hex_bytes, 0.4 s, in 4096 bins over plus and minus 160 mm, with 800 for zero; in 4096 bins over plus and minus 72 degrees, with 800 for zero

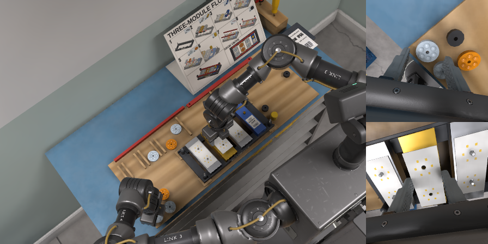R 11 1417 611, 0 100 0, 78 1 62, 49. L -221 1446 334, 0 100 -1, 24 1 97, 58. Base. Camera 1499, -8 90 43, 100 9 0

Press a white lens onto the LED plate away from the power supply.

8097F585C800800800A5180480889D7F2801800792800800800
